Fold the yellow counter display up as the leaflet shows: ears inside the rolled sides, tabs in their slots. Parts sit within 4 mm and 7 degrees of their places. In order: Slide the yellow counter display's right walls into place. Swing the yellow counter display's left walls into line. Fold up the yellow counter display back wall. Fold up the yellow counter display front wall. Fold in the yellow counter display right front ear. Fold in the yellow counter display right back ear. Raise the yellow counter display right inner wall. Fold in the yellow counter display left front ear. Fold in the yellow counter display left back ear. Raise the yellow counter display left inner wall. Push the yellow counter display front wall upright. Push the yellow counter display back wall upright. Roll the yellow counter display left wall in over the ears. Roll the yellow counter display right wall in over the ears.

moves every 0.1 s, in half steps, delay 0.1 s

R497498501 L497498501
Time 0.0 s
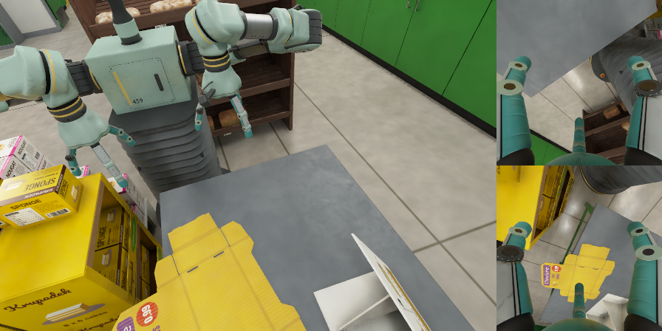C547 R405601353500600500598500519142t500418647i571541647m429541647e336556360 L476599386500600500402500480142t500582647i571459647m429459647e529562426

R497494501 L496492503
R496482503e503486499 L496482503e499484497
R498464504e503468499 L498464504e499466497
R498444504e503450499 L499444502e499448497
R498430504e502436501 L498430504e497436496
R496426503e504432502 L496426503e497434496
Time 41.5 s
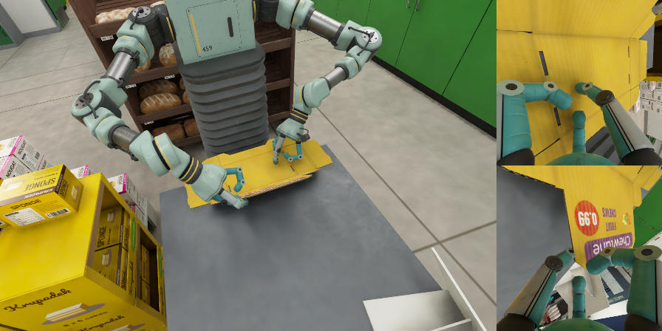C547 R483630344567574496574434510010t500499647i516510609m484509609e389586389 L509657399451573452448432448010t500501647i516490608m484490609e590595471

R462438624t500504498 Lt500497500
R461458632 Lt500497499
R461476632
R465494621
R468508605 Lt500497499
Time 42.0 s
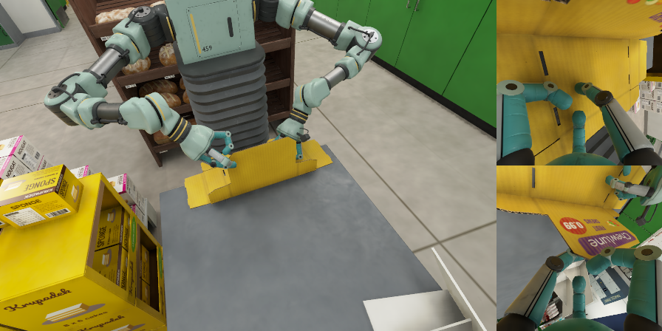C547 R476621368567574496574434511010t500502646i516510609m484509609e372581393 L509656399451573452448432448010t500500647i516490608m484490609e590595471

R474514584
R480514565t500499500
R488510540e484502510
R494506521t500498501e493498504 Lt500496498
hold
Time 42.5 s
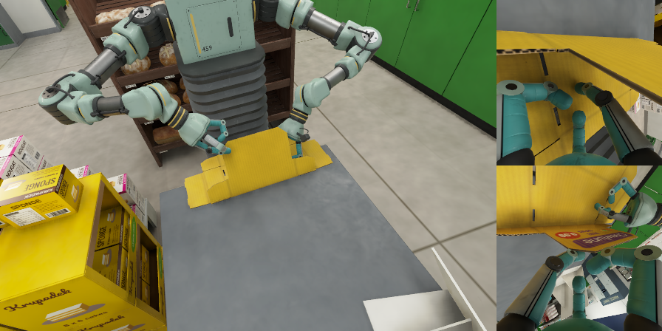C547 R472623382567574497574434511010t500502646i516510609m484509609e364582398 L509656399451573452448432448010t500500647i516490608m484490609e590595471

Rt500498501
hold
Rt500498501
R501498498
R506492479t500498501
R514484456
R520482427t500498501
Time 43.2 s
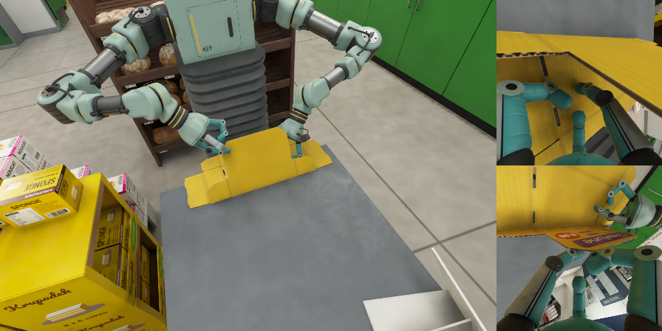C547 R472623382567574497574434510010t500501646i516510609m484509609e363582398 L509656399451573452448432448010t500500647i516490608m484490609e590595471

R526484408
R527492391
R530502384
R525516384 Lt500496498
R516526392 L499520502505498497500
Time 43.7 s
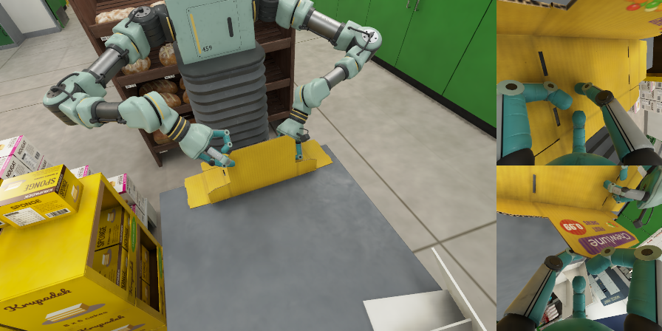C547 R476621365567574497574434510010t500499647i516510609m484509609e372581393 L509656399451573452448432448010t500500647i516490608m484490609e590595471

R495526413498500499500 L498504501509494499500
R471522437496498501500t500501500 L496488499515490500500
R440514463489490503500 L493472496523482501500
R417506483480480504500 L491460495529476502500
R414496509473472506500 L487452496532472504500t500499500
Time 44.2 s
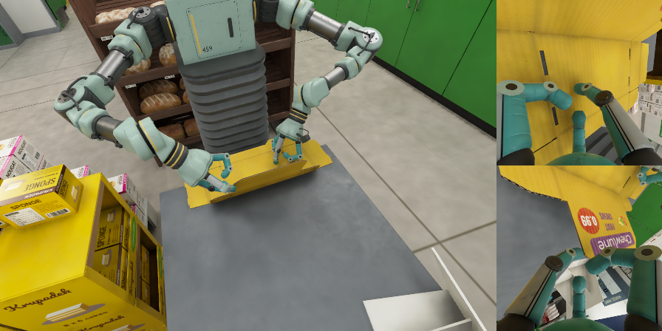C547 R475626348566575497574434513010t500500647i516510609m484509609e378582391 L509656399453576454451435442011t500498646i516490608m484490609e589595469

R419486532469466507500 L487456496534470504500t500502501
R433482548469464507500 L487462494534468504500t500503502
R443482556470462508500 L490468493533466502500t500503501
R451486562470462508500 L490472493533466502500
R454490567470462508500e448476528 L492472493531464501500
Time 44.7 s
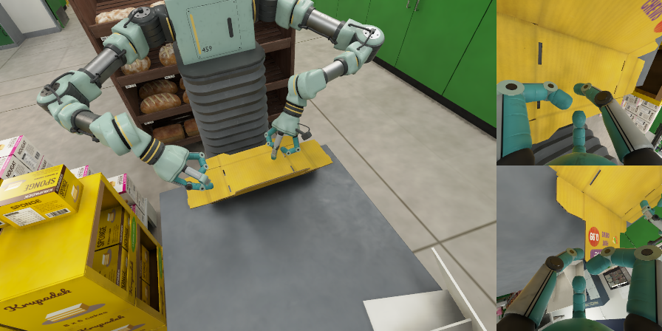C547 R460624353564577496571442540009t500500647i516510609m484509609e365579396 L507648398459584463467449421010t500499647i516490608m484490609e586590461

R457492572470462508500e449482530 L490474493531464501500
R460496576470462508500e451482531 L489474495530464499500
R463498579470460508500 L489476495530464499500
R465502579470460508500 L492478493528466498500
R465504579471460506500 L493484496521474498500
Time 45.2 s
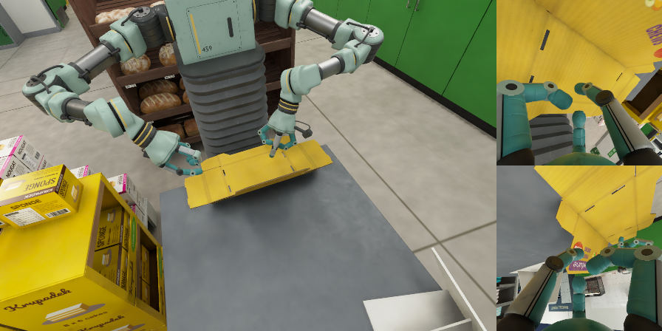C547 R452624366561579497560457567009t500500647i516510609m484509609e354576403 L505644396467590472488467406009t500500647i516490608m484490609e582586453

R467506580473462506500
R469508580473462506500
R475508576475464505500
R478506564480470504500
R485506550486478504500
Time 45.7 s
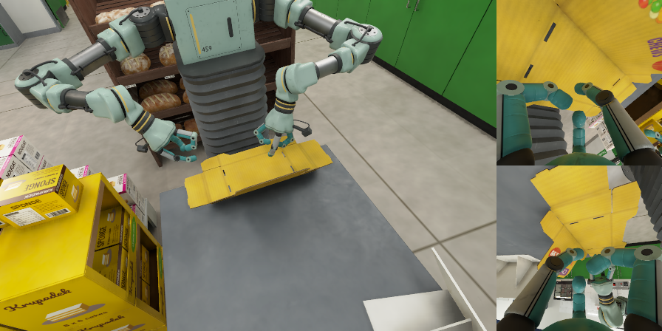C547 R445625381558581497541474587009t500500647i516510609m484509609e345574410 L504642396471593478499476403009t500500647i516490608m484490609e579584449

R491502531491486503500
R497500518
hold
hold
hold
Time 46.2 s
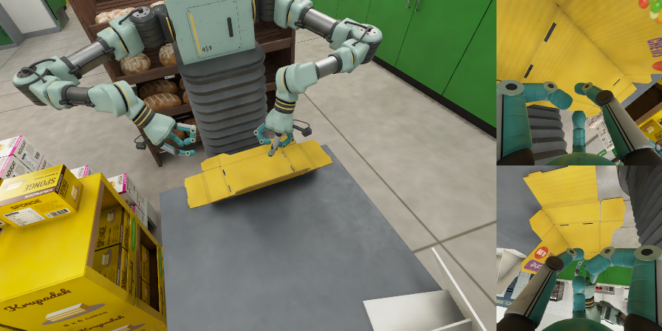C547 R443626387557582497533481593009t500500647i516510609m484509609e343574412 L504642395471593478499476403009t500500647i516490608m484490609e579584449

hold
hold
L503498503
L504498501
hold
R501498502
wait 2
Lt500504502i501500504m499500504
Lt500524507i509496521m492496521
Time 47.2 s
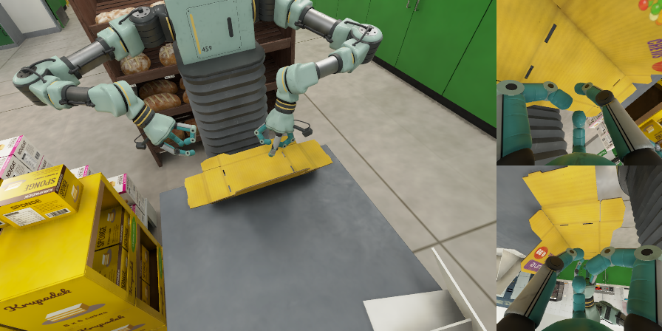C547 R443626387557582497533481593009t500500647i516510609m484509609e343574412 L504642395471593478499476403009t500500647i516490608m484490609e579584449

Lt500549508i529484537m471484537
Lt500567500i543475533m457475533
Lt500558493i545474516m455474516
Lt500535492i529483503
Lt500515495i514492498m486492498
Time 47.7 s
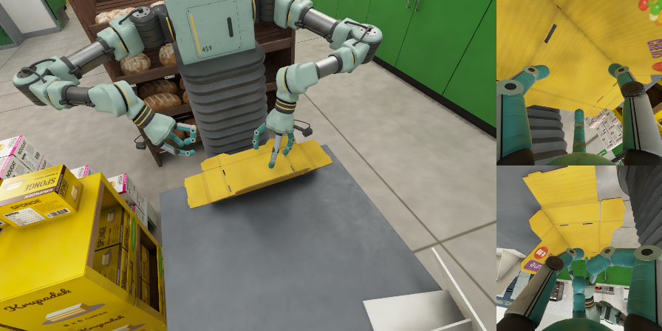C547 R443626387557582497533481593009t500500647i516510609m484509609e343574412 L504642395471593478499476403116t500567652i557467648m443467648e579584449

Li505497499m495497499
hold
Rt500496501i501500503m499501503
Rt500476507i508505521m492505521
Rt500450508i529517537m471517537
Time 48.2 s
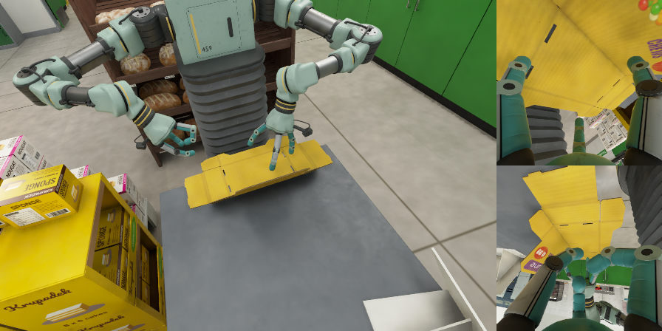C547 R443626387557582497533481593012t500498648i517510611m483510611e343574412 L504642395471593478499476403142t500582647i571459646m429459646e579584449

Rt500432500i543525533m457525533
Rt500442493i546526517m455526517
Rt500465491
Ri514508498m486508498
hold
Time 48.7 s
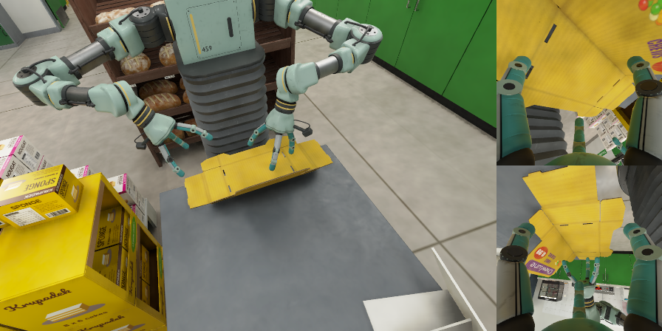C547 R443626387557582497533481593142t500420648i569540647m432539647e343574412 L504642395471593478499476403142t500582647i571459646m429459646e579584449

hold
R502500507500498500500t500502500i498499500m501499500 L499500502502496499500t500497501i497502502m503502502
R505502512498494499500t500505500i496498500m504498500 L498500501505494497500t500491503i489506504m511506504
R507504517499492498500t500505501i495497502m506497502 L498502499508492494500t500496501i497502501m503502501
R509504519497492497500t500512503i485492504m515491504 L498502499508490494500t500491502i488507503m512507503
R509504519497492497500t500503500i498499500m502499500 L496502499508490494500t500502498i503498497m497498497
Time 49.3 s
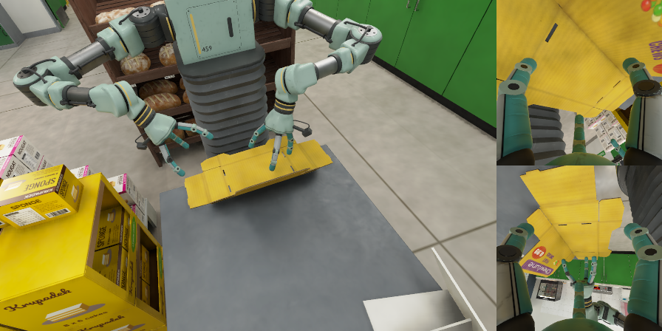C547 R443627388558582498531481593139t500422647i567539647m433539647e343574412 L504643395472594479501478402134t500576649i565463649m436463649e578584448

R509504519496492499500t500507502i490494502m510494502 L496502499508490494500t500500498i501499497m498499497
R509504517498492499500t500496498i505502497m496503497 L498502499509490492500t500500498i503498497m497498497
R511504520498492499500t500500499i501501498m499501498 L499502498509490492500t500496499i499501499m501501499
R511504520499492498500t500501498i502501498m498501498 L496504499509492492500t500495500i496502500m504502500
R511504520497492497500t500505499i499499499m502499499 L497504497508492494500t500495500i496502500m504502500
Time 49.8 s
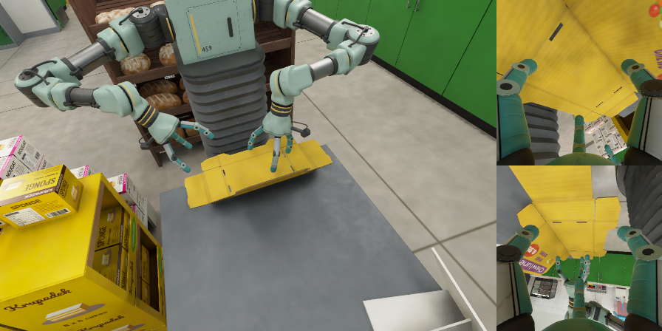C547 R445628391559581500525482595126t500427648i561535648m440535648e343575412 L504644395478596483506484402131t500573647i564463647m436463647e575583444

R509504519497492497500t500505499i497498499m503498499 L496504499508490494500i496502500m504502500
R509504519497492497500t500505500m503498500 L496502499508490494500i496502500m504502500
R509504519497492497500i496498500m503498500 L498504499509490492500t500499500i496502500m504502500
R509504519496492499500t500502500i495498500m504497500 L498504499507490492500t500495500i496502500m504502500
R509506519496490499500t500502500i495498500m504498500 L498504499507490492500t500497500i496502500m504502500
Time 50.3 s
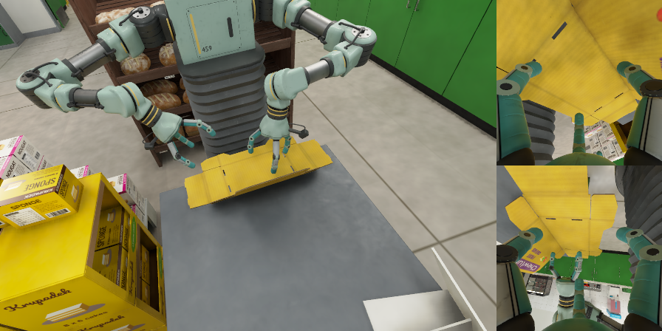C547 R446629395560580501520483597116t500434647i558533646m443533647e343576412 L503645394483598487512489401119t500568647i558466647m442466647e572582441

R511506520496490499500t500502500i496498500m504498500 L498504499507490492500t500494500i496503500m504502500
R511506520497492497500t500503500i496497500m504498500 L497504497506490494500t500498500i496503500m504502500
R511504520497492497500t500504500i496497500m504498500 L496506499508490494500t500494500i496503500m504503500
R511504520497492497500i496497500m504498500 L498506499508490494500t500493500i496502500m504503500
R511504520497492497500t500507500i495497500m504497500 L498508499509490492500t500494500i496502500m504503500
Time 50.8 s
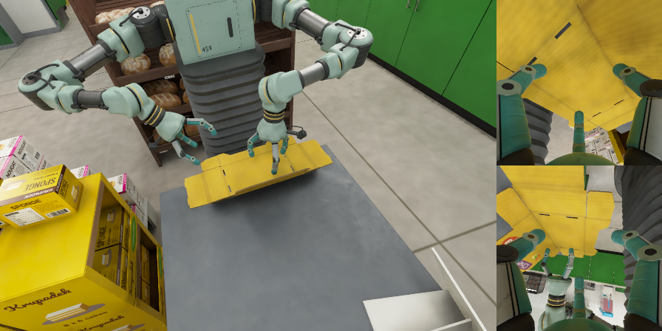C547 R448631398561579503514485598104t500438647i551529647m449530647e344578412 L503646393489599491518493402106t500562647i552470647m448469647e568581437

R511506520497492497500t500503500m504497500 L498508499507490492500t500498500i496502500m504502500
R509506519497492497500t500507500i495498500m504497500 L496508499507490492500t500496500i496502500m504502500
R509506519497492497500t500502500i496498500m504498500 L496508499507490492500t500494500i496502500m504502500
R509506519496492499500t500506500i495497500m505498500 L496510499507490492500i496503500m504502500
R511506520496492499500t500502500m504498500 L499514498507490492500t500499500i496503500m504502500
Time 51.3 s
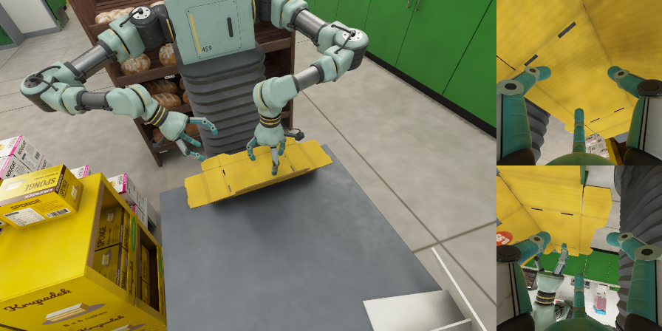C547 R450632401563578505508487599090t500446647i545526646m454526647e344579412 L502648393494600496524497403091t500553647i547473647m453473647e564581434

R511506520496492499500t500506500i496497500m504498500 L499516498505492491500t500497500i496503500m504503500
R511506520497492497500i497498500m504498500 L499522498504492493500t500496500i496502500m504503500
R511506520497492497500t500505500i496498500m504497500 L498526499504494495500
R511506520497492497500t500505500i496498500m504498500e506502494 L499526502t500495499i493504499m507504499
R512506521497492497500t500505500i496498500m504497500 L501524502t500489498i485508497m515508497
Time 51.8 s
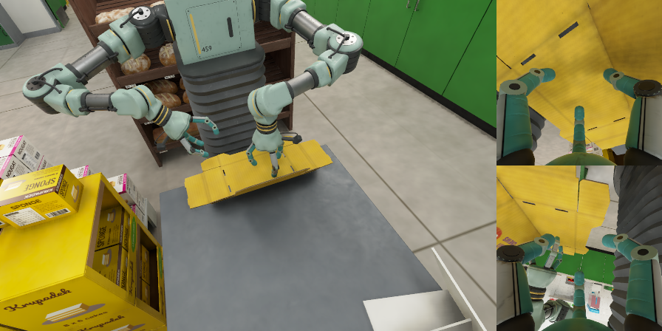C547 R451634405563577507503489599077t500452647i540523647m460523647e345581412 L502652392500600500530500405079t500548647i541476647m459477647e560582431

R512508521497492497500t500505500i496498500m504498500 L501522502t500499500i500499500m500499500
R512508522497492497500t500505500i496498500m504498500 L501522502i504497501m496497501
R510510522495492496500t500505500i496498500m504498500 L501522502
R510510522495492496500t500504499i495497499m505497499 L501524504t500503500i506497501m493497501
R511510520494492498500t500513497i484491495m516491495 L501526504t500503500i507497501m492497501
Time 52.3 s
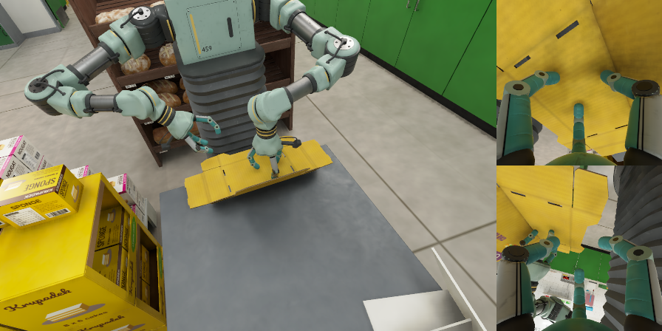C547 R453636409565576508497491600064t500460647i534520647m466520647e346582411 L501656392500600500531500405067t500544646i535479645m466479645e559584431

R512512521494492498500t500505500i496498500m504498500 Lt500504501i508496502m491496502
R514516521495490496500t500503501i499499501m501499501 Li509496502m490496502
R518524524493490496500t500501501i499499501m502499501 Lt500505501i510496502m488496502
R521554525484492497500t500507498i491494497m510494497 Li511495503m487495503
R525586529478492497500t500500501i501501501m499500501 Lt500506501i512495503m486495503
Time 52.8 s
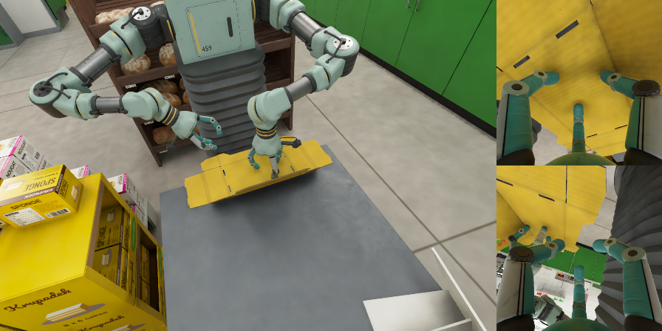C547 R456639413566575509491496599047t500467646i527516646m473516646e348585410 L501656392500600500531499405067t500543646i535479645m466479645e558584431

R524600524473494498500t500498501 Li513495503m485495503
R521592515475496499500 Lt500506501i514494503m483494503
R516560501 Li514494503m483494502
R516532488490500499500m499501500e518520495 Li515494503m482494502
R519512479e519504487 Li515494503m481494502
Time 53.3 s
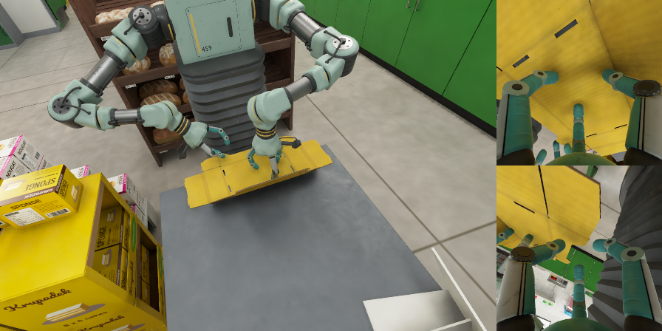C547 R460655416567574501487510599048t500468647i527516647m473515647e352597412 L501656392500600500531500405071t500547647i536478646m465478646e558584431

R520500477 Li516493503
R517488480 Li517493502m483495501
R514476488 Lt500500501m483495501
R509464490 Lt500499500i518493501
R509456492 Lt500498500i504500501m501501501
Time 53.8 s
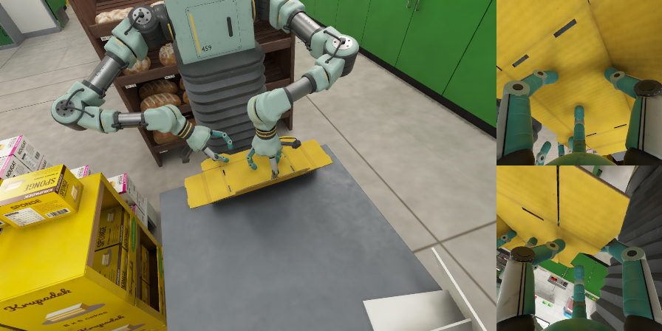C547 R462655412567574500487512598048t500468647i528516647m472516647e355597410 L501656391500600501531501405078t500550647i537478646m458476647e558584431

R507450490 Lt500494498i495504499m510506499
R509448484i497497499 Lt500489498i488507498m517509497
R510450476i495496498 Lt500488498i486508497m518510497
R511452470i493494498 Li489506499m515507498
R513458464i490494497 Lt500495500i494503500m503501500
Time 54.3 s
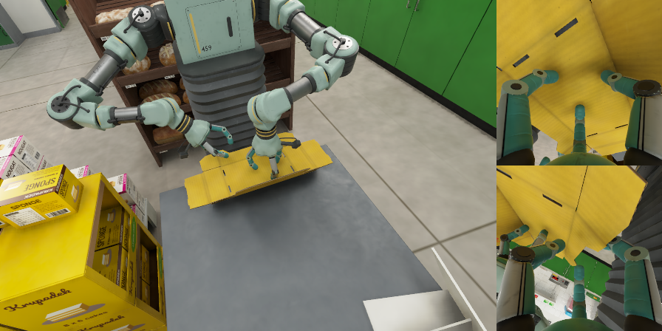C547 R464647410567574500487512598053t500468647i535520648m472516647e355593407 L501656392500600500531500405065t500543645i536479645m467482645e558584431

R517464459i488493497e516468476 Lt500498501i502499502m495497502
R518472455i487491496 Lt500499501i504498502m494496502
R519480453i487490496 Lt500501501i506497503m492495503
R519488453i488489496
R519494453i489489497 Lt500502501i507497503m491494503
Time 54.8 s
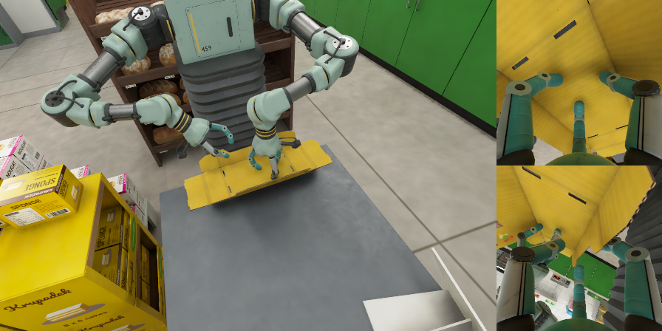C547 R466641403567574500487511599051t500468647i531520647m472516647e357588404 L501656391501600498531498405057t500542645i530482644m472484644e558584431

R518502455i490490497 Li508496503
R519506460i491490497 Lt500503501m490494503
R513506471
R509502484
R499496510i497491499 Li509496503
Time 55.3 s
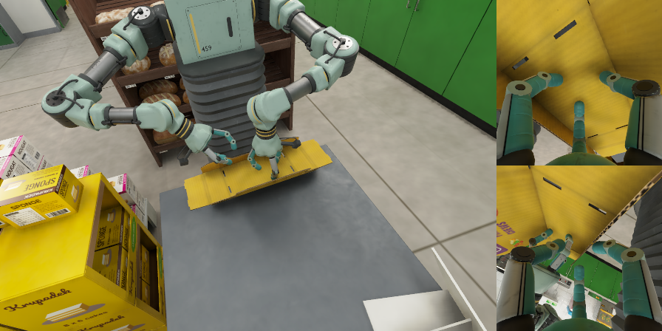C547 R469641395567574500487511599046t500468647i524516645m472516647e360587401 L501656391500600499531499405058t500542645i530482644m471484644e558584431

R492492533i499492499
R484496552i501494500
R480506559i502496500
R477520560i504498501e475514521
R477532556i505500501
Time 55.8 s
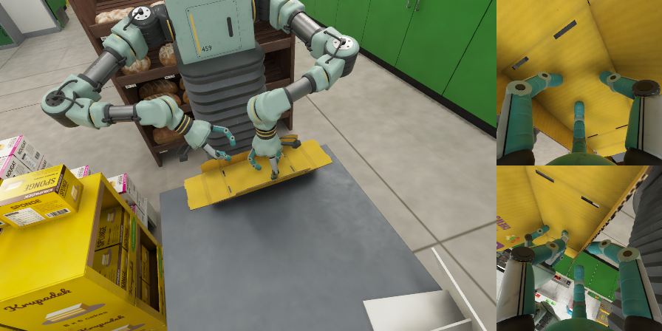C547 R467641400567574500487512598043t500468647i521511645m472516647e358588403 L501656391500600499531499405058t500542645i530482644m471483644e558584431

R481528540i505501501
Ri505502501
R496506511i503505501
hold
hold
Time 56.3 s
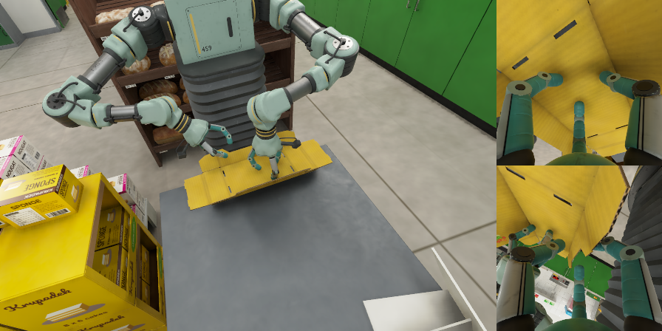C547 R463645407567574500487512598047t500468647i528512646m472516647e355591407 L501656391500600499531499405058t500542645i530482644m471483644e558584431

Ri500502500
hold
hold
R502500501
R501500498
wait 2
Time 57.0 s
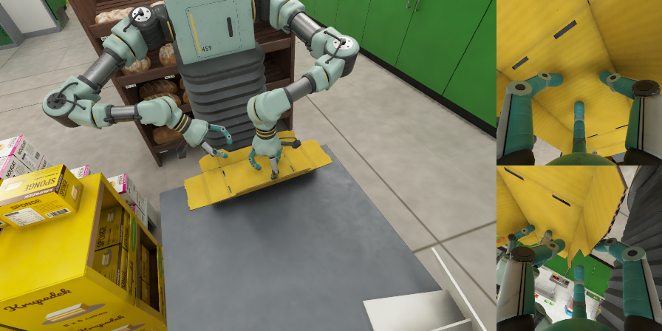C547 R463646407567574500487512598048t500468647i528516646m472516647e355591407 L501656391500600499531499405058t500542645i530482644m471483644e558584431

R502500501
hold
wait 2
R493502496511506505500t500501500
R485504489521514513500m501499500
R476508482530520518500i499500500m501500500
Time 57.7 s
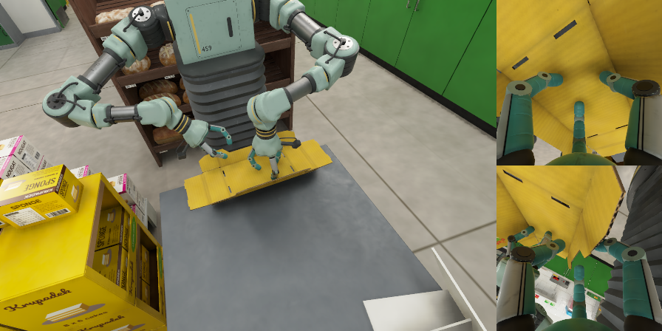C547 R463646407566575501488510599048t500468647i528516646m472516647e355591407 L501656391500600499531499405058t500542645i530482644m471483644e558584431

R472510481533522521500t500501500m501499500
R469510480535524521500i499499500
R467510477535524521500i500499500
R463512476535526523500i499499500
R461514471533526523500
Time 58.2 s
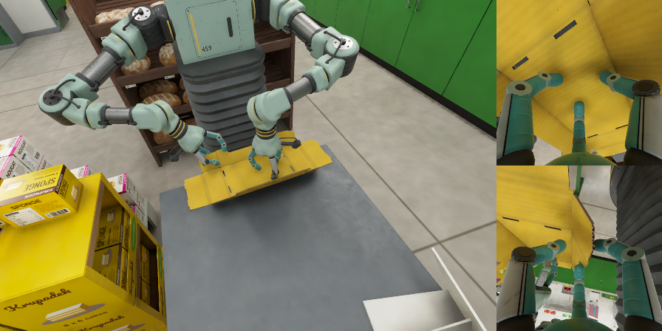C547 R456649403556582509504487599046t500469647i527515646m473515647e355588405 L501656391500600499531499405058t500542645i530482644m471483644e558584431

R456514468527524521500
R454514465524520518500e494482498
R469504465
R489492467508506507500
R508480467
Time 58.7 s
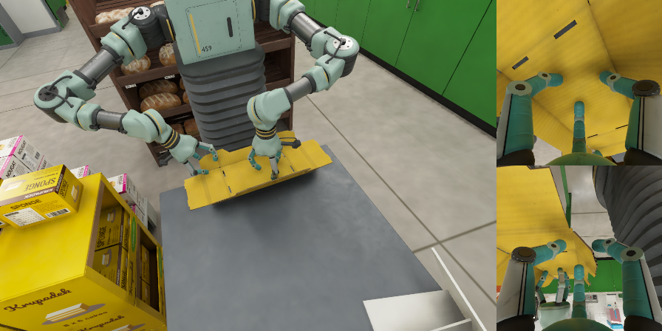C547 R448651397548586516520472594045t500469647i526515646m473515647e354585405 L501656391500600499531499405058t500542645i530482644m471483644e558584431

R517472465
R526468464
R531468466
R541468469
R546470474
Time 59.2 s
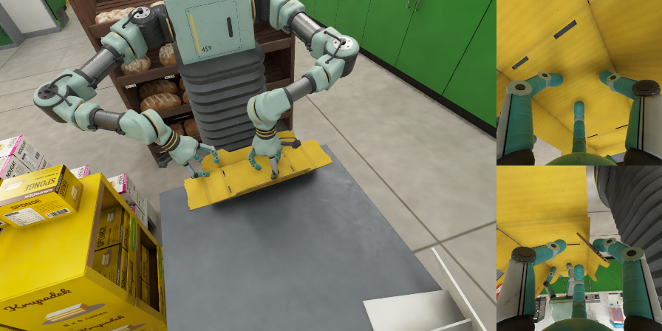C547 R452646390547587516520471594046t500469647i528516647m473515647e358583402 L501656391500600499531499405058t500542645i530482644m471483644e558584431

R551474482i498499500
R555478490502502501500i497499500
R553488498508514500500
R549494503515526498500
R543502511521534498500i497499499
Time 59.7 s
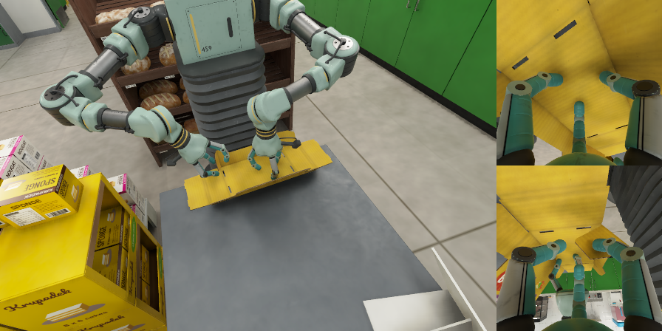C547 R461643387548586517523470592046t500469647i527515647m473515647e366582397 L501656391500600499531499405058t500542645i530482644m471483644e558584431

R539508516526538497500i497500499
R533514523528540498500i497500499
R528518525530542499500
R520522531530540497500
R515524532530538499500i500501500
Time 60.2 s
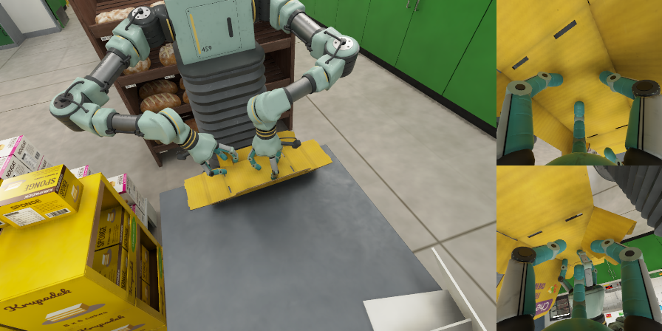C547 R468645390553583518545454577044t500469647i524514646m473515647e369587396 L501656391500600499531499405058t500542645i530482644m471483644e558584431

R509518526521528498500i500502500
R504510514511514499500i501502500
R498494493496496501500
R493482477483480501500i502501501e504472489
R483474468475468501500
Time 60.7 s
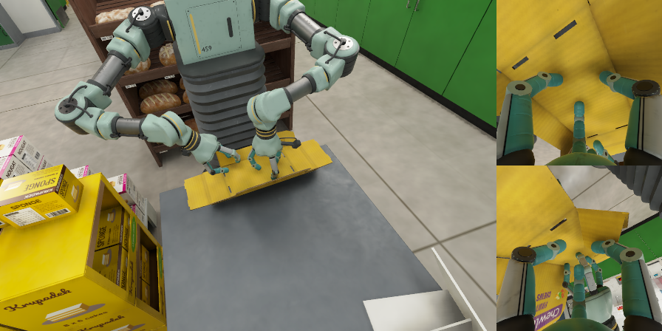C547 R469647393556580519553447566044t500469647i524515646m473515647e368592398 L501656391500600499531499405058t500542645i530482644m471483644e558584431

R473472466472462502500i503501501
R460472473472460502500
R450470485472460504500i502500500
R448466501472460502500i500499500
R446462519472460502500
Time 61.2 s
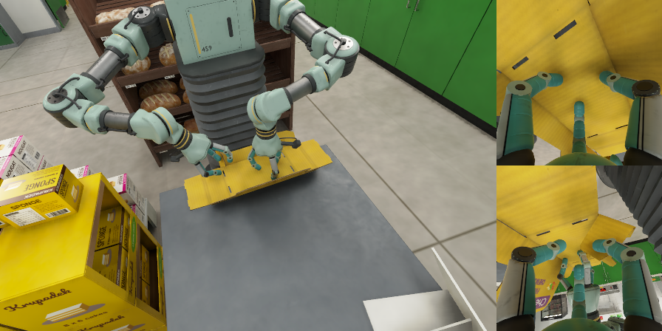C547 R462642388551584517534462586046t500469647i527516647m473515647e366584397 L501656391500600499531499405058t500542645i530482644m471483644e558584431

R453452531480470502500
R461448538
R478456531
R488474519
R497488510
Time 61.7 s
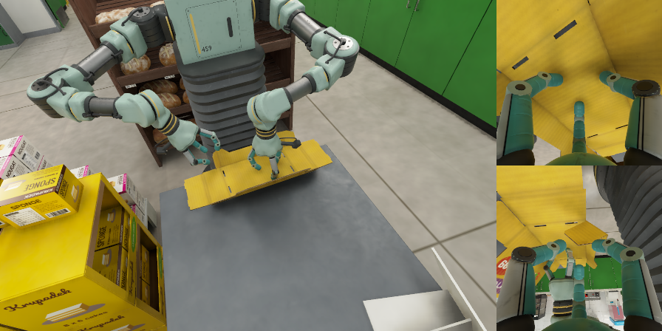C547 R454634393547587516521472594045t500469647i526515647m473515647e359577400 L501656391500600499531499405058t500542645i530482644m471483644e558584431

hold
hold
hold
R506500481
R511504457
R518508422
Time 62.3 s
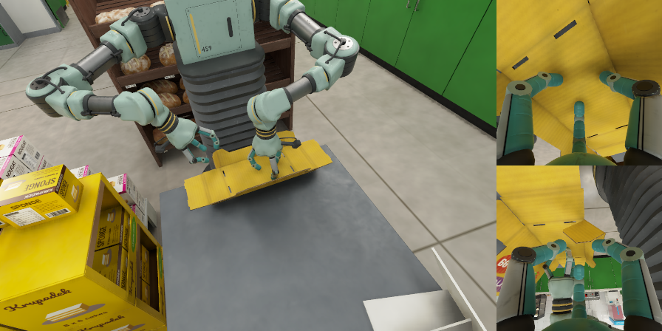C547 R454633393547587516521471594045t500469647i526515647m473515647e358577400 L501656391500600499531499405058t500542645i530482644m471483644e558584431

R524514396
R527516379
R528518368
R529522366498500499500
R527528370
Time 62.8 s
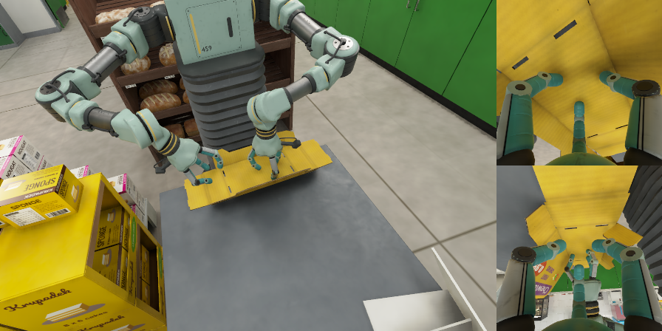C547 R458636372547587517520471593045t500469647i526515647m473515647e367578395 L501656391500600499531499405058t500542645i530482644m471483644e558584431

R523544398
R518560434
R507572483
R500568521
R495544538
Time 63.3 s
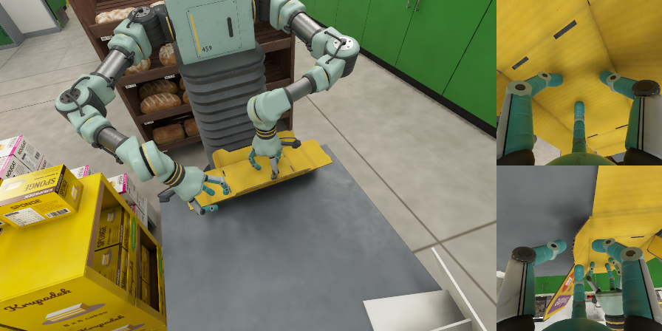C547 R462646356547587517520471594045t500469647i526515647m473515647e380582390 L501656391500600499531499405058t500542645i530482644m471483644e558584431

R495512542
R494488540
R495476542e473482506
R499470546
R504468549t500501500
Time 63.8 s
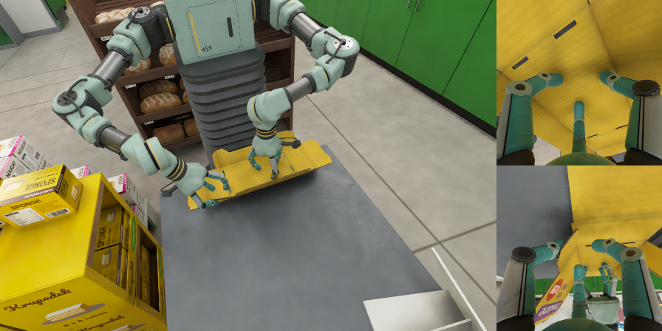C547 R460648364547587516520472594045t500469647i526515647m473515647e375584393 L501656391500600499531499405058t500542645i530482644m471483644e558584431

R512470550
R520472550
R530476547
R537478543500498500500t500503499
R541486536495486494500
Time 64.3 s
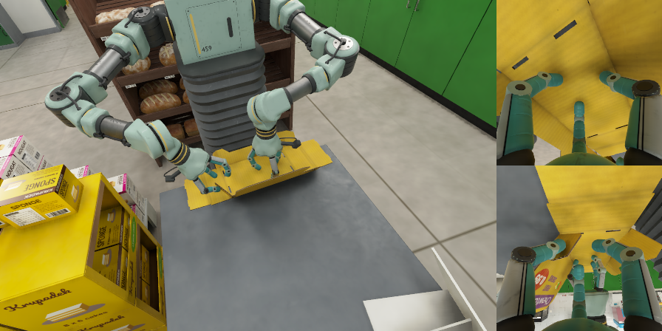C547 R463643373547587516521472594046t500468647i526515647m473515647e372581393 L501656391500600499531499405058t500542645i530482644m471483644e558584431

R541494529489474488500
R540502521484466485500
R540508514481462481500t500502499
R539512508479460481500
R535516500477460480500
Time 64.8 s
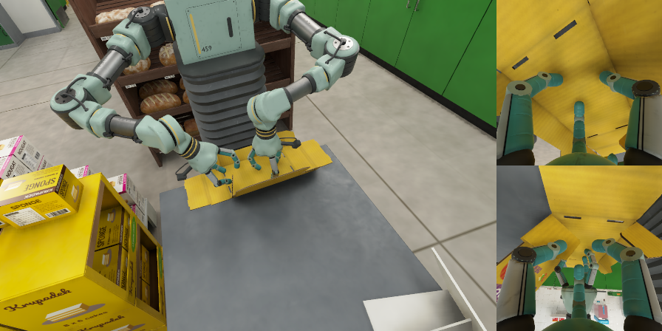C547 R471643378551584518501479598044t500471646i526515647m473515647e375583392 L501656391500600499531499405058t500542645i530482644m471483644e558584431

R534520492477460480500
R529522486477462480500
R522518488483472486500t500499501
R510510495492486493500
R494494505503506503500t500498501
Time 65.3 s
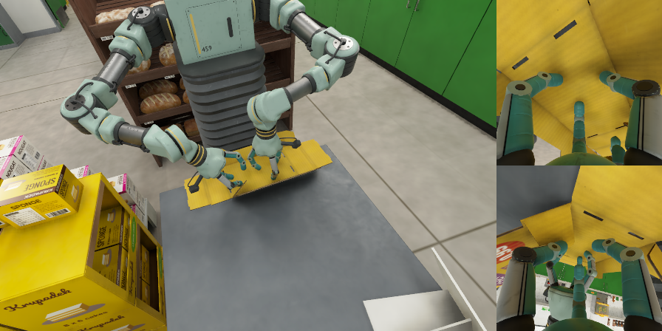C547 R476646376557580519476494597044t500471646i526515647m473515647e379587392 L501656391500600499531499405058t500542645i530482644m471483644e558584431

R479482512514522510500
R466476515518532516500
R458474508521538519500t500498501
R453472498521540519500
R451472483523540520500
